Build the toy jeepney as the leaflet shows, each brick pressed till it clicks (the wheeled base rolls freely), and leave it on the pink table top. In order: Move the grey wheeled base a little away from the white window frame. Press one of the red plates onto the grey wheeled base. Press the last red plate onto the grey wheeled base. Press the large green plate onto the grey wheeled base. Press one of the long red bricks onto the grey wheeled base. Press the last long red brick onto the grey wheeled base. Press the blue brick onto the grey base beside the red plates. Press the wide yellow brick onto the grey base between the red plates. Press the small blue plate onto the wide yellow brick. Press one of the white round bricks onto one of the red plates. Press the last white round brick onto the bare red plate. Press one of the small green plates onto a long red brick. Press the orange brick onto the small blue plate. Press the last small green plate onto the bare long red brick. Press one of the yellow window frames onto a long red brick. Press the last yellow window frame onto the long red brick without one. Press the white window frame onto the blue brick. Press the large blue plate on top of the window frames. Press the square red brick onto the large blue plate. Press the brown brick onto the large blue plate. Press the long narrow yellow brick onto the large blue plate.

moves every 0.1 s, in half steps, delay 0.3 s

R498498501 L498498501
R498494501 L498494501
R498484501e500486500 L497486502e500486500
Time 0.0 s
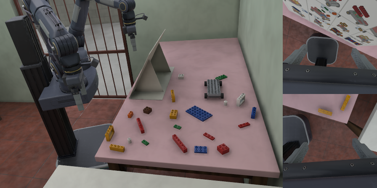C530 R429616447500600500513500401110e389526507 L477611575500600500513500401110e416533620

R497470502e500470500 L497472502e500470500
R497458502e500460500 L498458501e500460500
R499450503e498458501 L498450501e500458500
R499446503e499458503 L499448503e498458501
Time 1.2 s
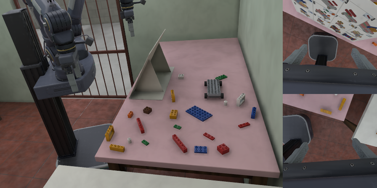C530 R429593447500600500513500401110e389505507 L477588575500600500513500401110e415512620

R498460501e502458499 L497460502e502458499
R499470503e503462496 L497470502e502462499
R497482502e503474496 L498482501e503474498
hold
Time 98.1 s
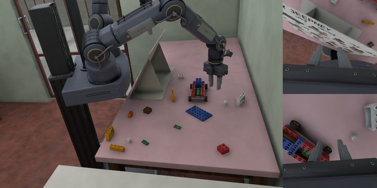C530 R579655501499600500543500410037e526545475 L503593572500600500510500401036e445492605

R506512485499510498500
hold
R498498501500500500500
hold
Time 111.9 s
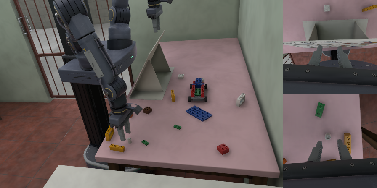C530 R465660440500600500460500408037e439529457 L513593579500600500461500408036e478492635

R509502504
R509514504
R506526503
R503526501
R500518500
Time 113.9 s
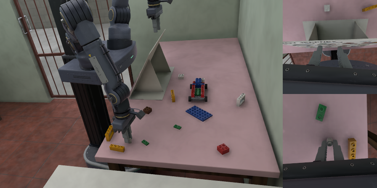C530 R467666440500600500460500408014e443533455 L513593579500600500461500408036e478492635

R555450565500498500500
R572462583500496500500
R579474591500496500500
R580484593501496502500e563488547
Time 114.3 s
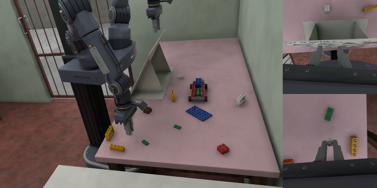C530 R473656446500600500461500408014e446524463 L513593579500600500461500408036e478492635

R581488595500496500500e564496549
R580490593500496500500
R581492595500494500500
R581494595
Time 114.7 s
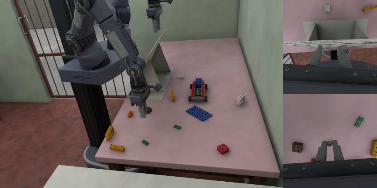C530 R490651466500600500464500407014e460521474 L513593579500600500461500408036e478492635

R580492593502496499500
R580492593502496499500
R580492593499496498500
R580492593499494498500
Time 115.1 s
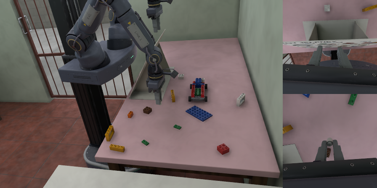C530 R511649490500600500467500405014e474522487 L513593579500600500461500408036e478492635

R581492592
R582494594502496499500
R581494595502496499500
R578496589500496500500e541540553
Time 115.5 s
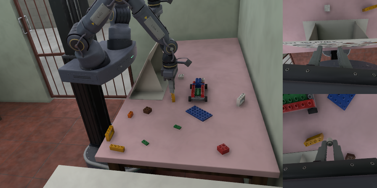C530 R529648510500600500471500404014e484525500 L513593579500600500461500408036e478492635

R574500587499496498500e540546551
R564506574499496498500
R545510551
R523512528502498499500
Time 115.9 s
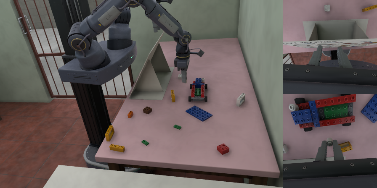C530 R546647530500600500474500404014e493534512 L513593579500600500461500408036e478492635

R509508511
hold
hold
hold
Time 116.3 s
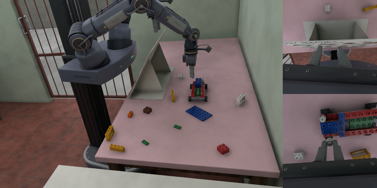C530 R553650538500600500475500403014e497540517 L513593579500600500461500408036e478492635

hold
hold
R496498497
R495498496
R498498497
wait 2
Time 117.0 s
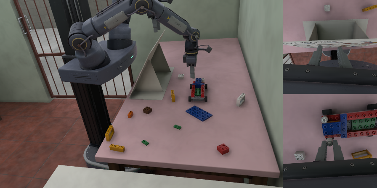C530 R553650538500600500475500403014e497540517 L513593579500600500461500408036e478492635

R500498509500498500500
R502500515500496500500
R501502511
R499506503
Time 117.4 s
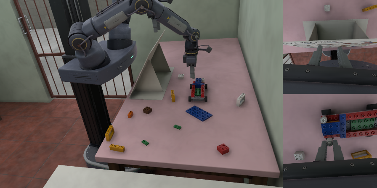C530 R553650537500600500475500403014e497540517 L513593579500600500461500408036e478492635

R498508501
R497510499
R499510498499500498500
R500512500
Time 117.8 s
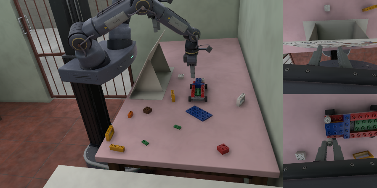C530 R554651540500600500477500403014e498542519 L513593579500600500461500408036e478492635

R500512500
R502510499
R502508499
R499506498
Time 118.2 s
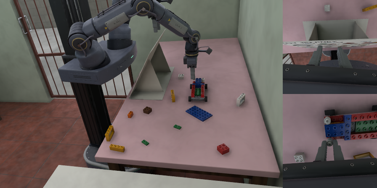C530 R554654540500600500477500403014e498543519 L513593579500600500461500408036e478492635

R497506499
R497506499
R497504499
R497506499
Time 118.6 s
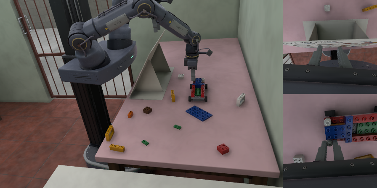C530 R554656539500600500477500403014e499545519 L513593579500600500461500408036e478492635

R498510501
R498510501
hold
hold
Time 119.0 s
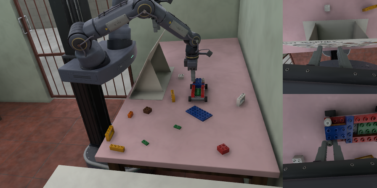C530 R554657539500600500477500403014e499546519 L513593579500600500461500408036e478492635

hold
R497502499
R497500499500500500510
R497498499500500500509
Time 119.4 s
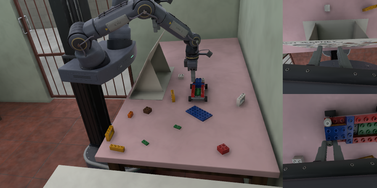C530 R554657540500600500477500403014e499546520 L513593579500600500461500408036e478492635

hold
hold
R497496499
R497484499
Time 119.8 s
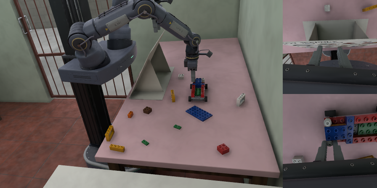C530 R554657539500600500477500403022e499546519 L513593579500600500461500408036e478492635

R495470496
R487466477500504500500
R477472451500510500500
R466486418500514500500
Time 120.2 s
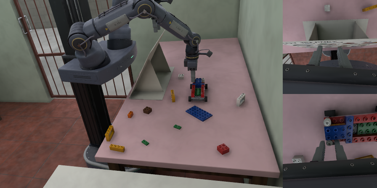C530 R554654539500600500477500403023e498543519 L513593579500600500461500408036e478492635

R456496394500518500514
R450504383500520500500
R450508383500520500500
R449510382500520500500
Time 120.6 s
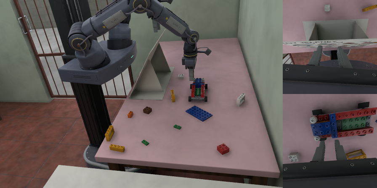C530 R549650526500600500469500405023e494536509 L513593579500600500461500408036e478492635

R448510380500520500500
R450510383500520500500
R450512383500520500500
R449514384500520500500
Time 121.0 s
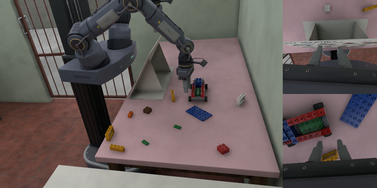C530 R538652500501600500454500411037e487533494 L513593579500600500461500408036e478492635

R449516384498520501500e463518434
R454518393498518501500e466524439
R458520404500518500500e472526449
R472520433500512500500
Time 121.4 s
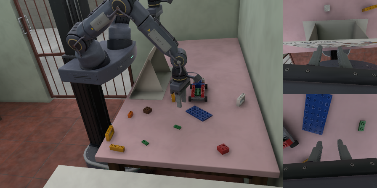C530 R527655474500600500441500419037e479535479 L513593579500600500461500408036e478492635

R485518465500506500500
R492510486
hold
hold
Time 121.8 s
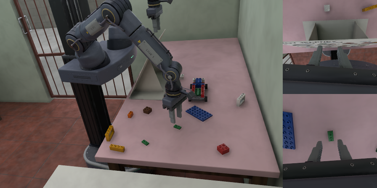C530 R520660456500600500433500426037e474540471 L513593579500600500461500408036e478492635

hold
hold
hold
R499498503
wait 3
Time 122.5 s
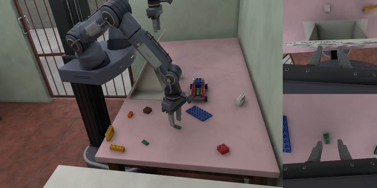C530 R519661455500600500432500426037e474540471 L513593579500600500461500408036e478492635

R503502505500496500500
R508508509500492500500
R508520509500492500500
R503532505
R501530502
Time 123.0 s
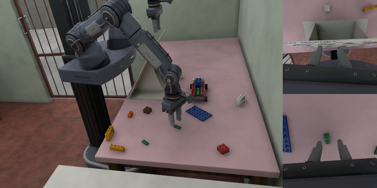C530 R520662456500600500435500424037e475541471 L513593579500600500461500408036e478492635

R500520500
R498508501
hold
hold
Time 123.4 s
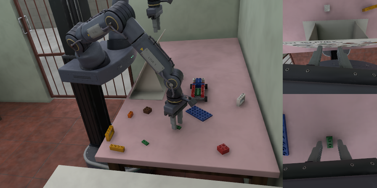C530 R521668456500600500436500423037e477546471 L513593579500600500461500408036e478492635

R498498501500500500463
hold
hold
hold
hold
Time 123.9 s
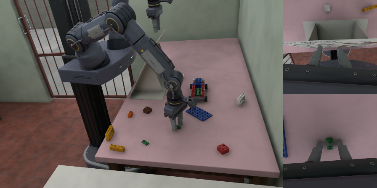C530 R521669456500600500436500423037e477546471 L513593579500600500461500408036e478492635

hold
hold
hold
R499482503
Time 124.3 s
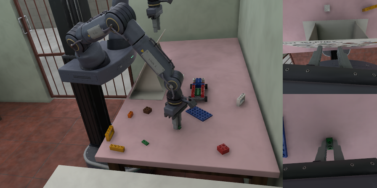C530 R521668456500600500436500423015e477546471 L513593579500600500461500408036e478492635

R502466508500502500500
R514450524500512500500
R530440545500522500500
R547444572500534500500
R560460590500544500500
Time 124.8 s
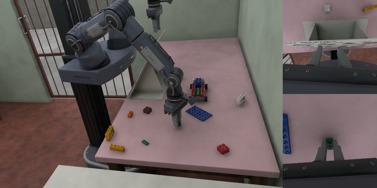C530 R522662458500600500433500426015e477541473 L513593579500600500461500408036e478492635

R565474599498550501500
R568482604500552500500
R569486606500552500500
R570488605499554498500
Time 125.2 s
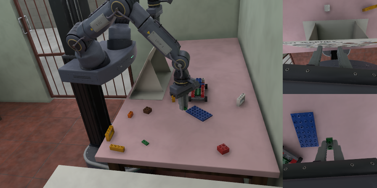C530 R535653476500600500413500450015e485535488 L513593579500600500461500408036e478492635

R569490606499554498500
R566492601502550499500e533530571
R563496595502548499500e530538566
R554502584499544498500e528542562
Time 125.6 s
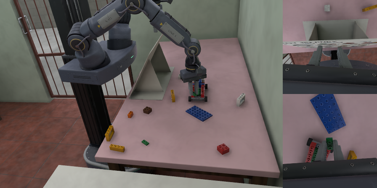C530 R550651500500600499401500489015e494538507 L513593579500600500461500408036e478492635

R538508559499530498500
R519512530502516499500
R507508512502508499500
R501502502
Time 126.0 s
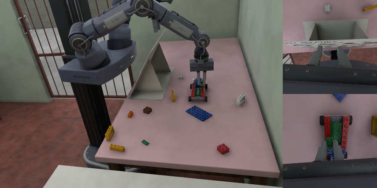C530 R562651518500600499402500519015e499546520 L513593579500600500461500408036e478492635

hold
hold
hold
hold
R496498497
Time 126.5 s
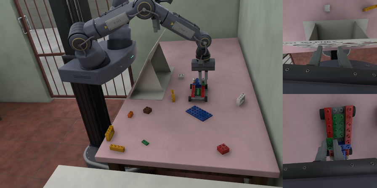C530 R564652519500600500403500523015e500548521 L513593579500600500461500408036e478492635

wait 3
R497500499500502500500
R497502499
R497504499
R497508499
R497508499
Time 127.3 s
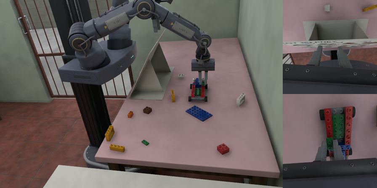C530 R563653519500600500403500524015e500548521 L513593579500600500461500408036e478492635

R497506499
hold
R496500500
R496502500
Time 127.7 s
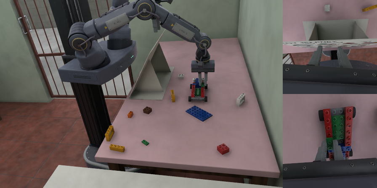C530 R563655519500600500403500524015e500549521 L513593579500600500461500408036e478492635

R497504502
R498506501
R497510499
R496514497
